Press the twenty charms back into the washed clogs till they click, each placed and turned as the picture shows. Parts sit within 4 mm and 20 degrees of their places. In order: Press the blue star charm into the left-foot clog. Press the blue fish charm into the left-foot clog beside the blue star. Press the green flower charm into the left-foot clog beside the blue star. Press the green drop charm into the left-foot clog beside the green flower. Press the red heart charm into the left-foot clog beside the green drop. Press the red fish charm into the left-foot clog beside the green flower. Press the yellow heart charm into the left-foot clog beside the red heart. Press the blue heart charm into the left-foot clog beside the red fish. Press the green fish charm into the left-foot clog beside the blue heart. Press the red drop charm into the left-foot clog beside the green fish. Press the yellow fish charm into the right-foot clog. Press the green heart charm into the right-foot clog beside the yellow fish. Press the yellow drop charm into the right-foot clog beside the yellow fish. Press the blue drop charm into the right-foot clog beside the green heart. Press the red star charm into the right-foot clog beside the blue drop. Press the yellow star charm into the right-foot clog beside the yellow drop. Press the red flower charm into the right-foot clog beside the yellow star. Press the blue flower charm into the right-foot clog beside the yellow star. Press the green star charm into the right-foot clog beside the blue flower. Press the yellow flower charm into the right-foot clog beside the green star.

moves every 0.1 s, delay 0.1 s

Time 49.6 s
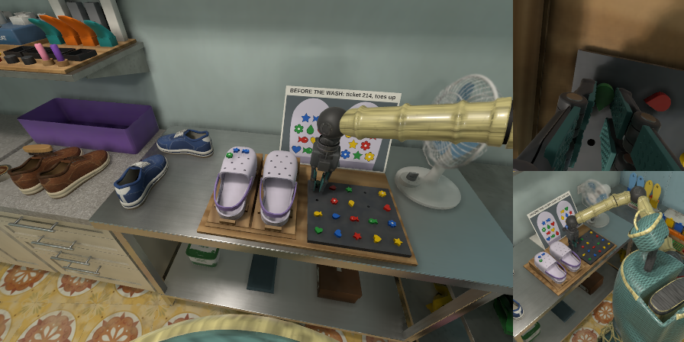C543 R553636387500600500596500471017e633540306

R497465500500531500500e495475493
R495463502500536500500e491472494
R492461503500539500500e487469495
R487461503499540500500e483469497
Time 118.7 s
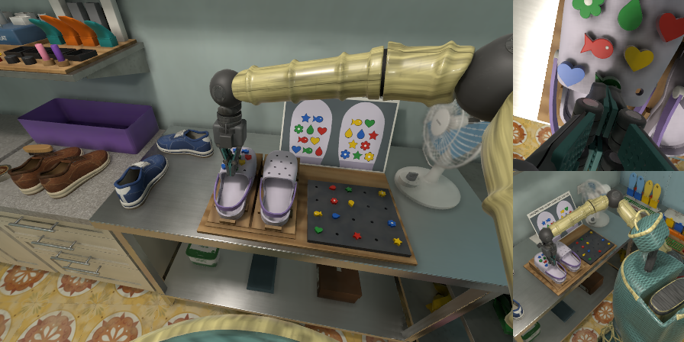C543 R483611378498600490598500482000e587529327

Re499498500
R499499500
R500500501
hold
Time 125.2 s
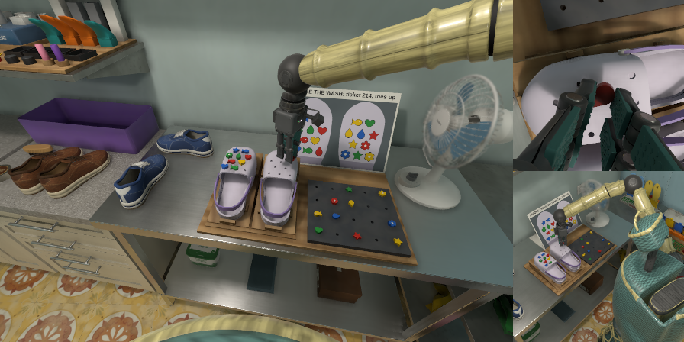C543 R517604387501600499429500429017e595502309

R443501500500531500500e447488510
R449502500501528501500e451490507
R459503500501523501500e460493505
R469502500500518501500e469496504
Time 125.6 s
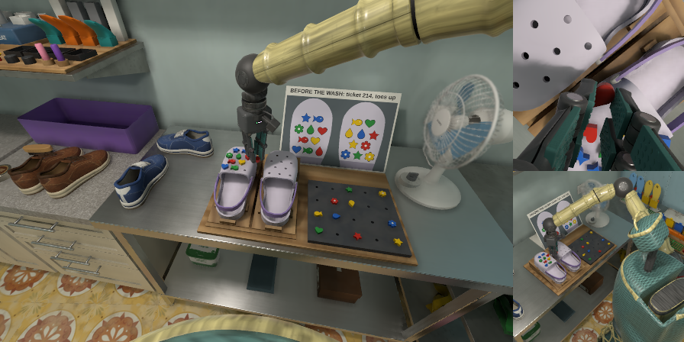C543 R497605387500600500408500461017e578498312

R481501500500512500500e481498502
Re493499500
R499500500
hold
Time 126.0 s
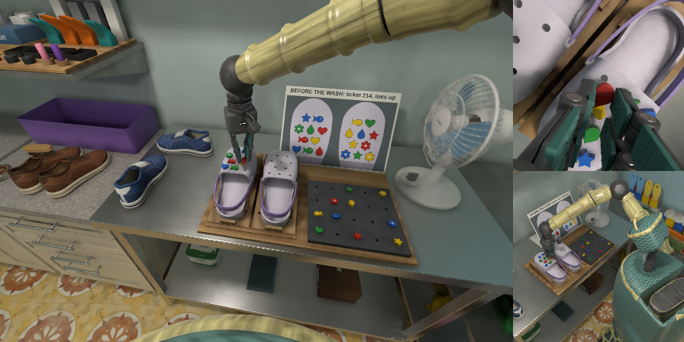C543 R490605387500600500403500475017e569497313

hold
hold
R499504497
R500508494
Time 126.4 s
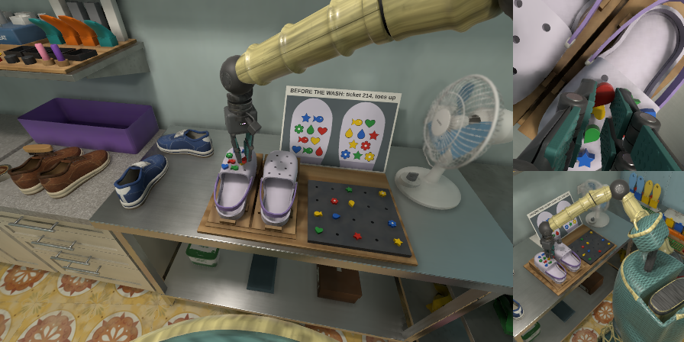C543 R490606387500600500403500474017e569497313

R501510496
R501510499
R500509499
R500507500
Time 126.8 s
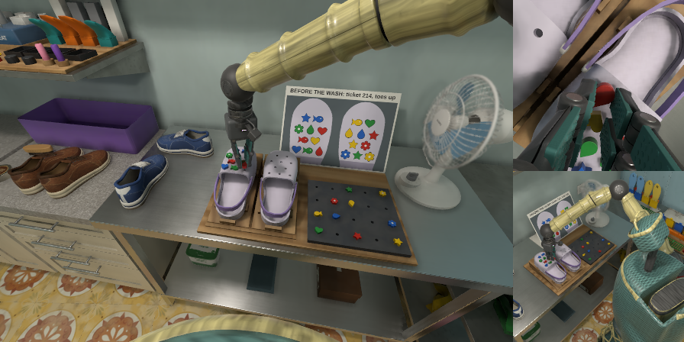C543 R490610386500600500403500474017e568498313

R500504500
hold
hold
hold
R500500500500500500518
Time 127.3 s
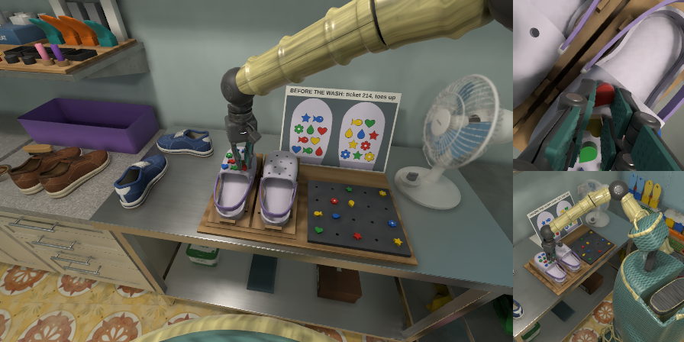C543 R490612386500600500403500474017e568499314

hold
hold
hold
R499498501503500501500
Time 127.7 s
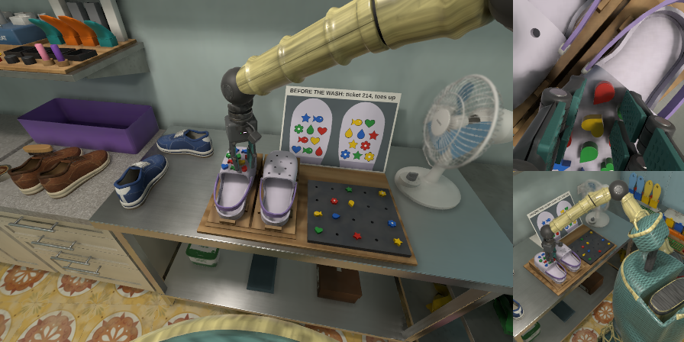C543 R490611386500600500403500474035e568499314

R498495504509500503500
R499494504510500503500
hold
hold
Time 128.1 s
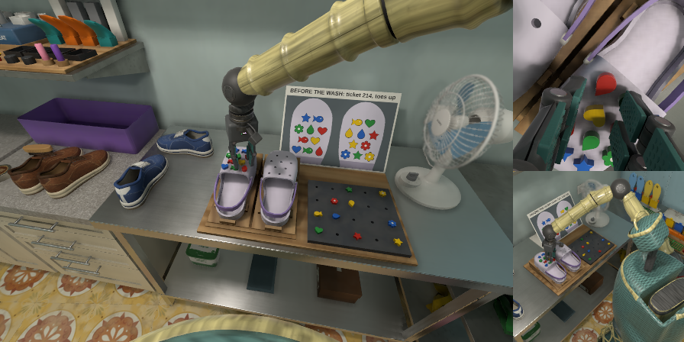C543 R490610387497599510403500475035e568494311

hold
hold
hold
R500499500500500500465
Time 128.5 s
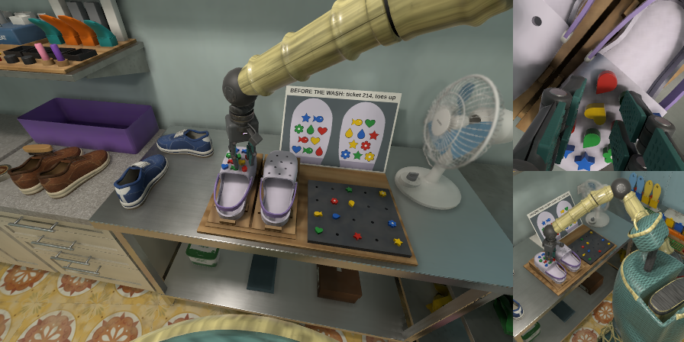C543 R490610387497599510403500475035e568494310

hold
hold
hold
R499501500
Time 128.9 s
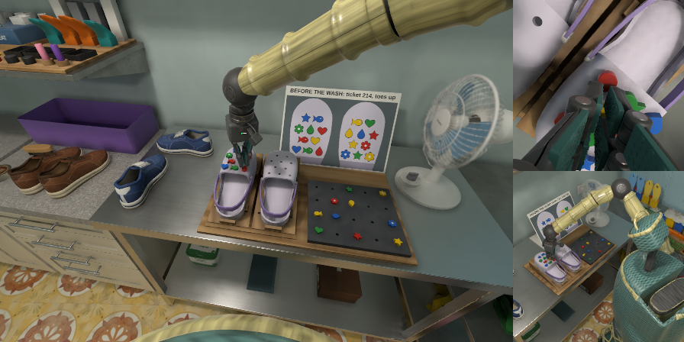C543 R490610387497599510403500475000e568494310

R500506500
R500512500e500505504
R500514500e500507505
R500514500e499506505
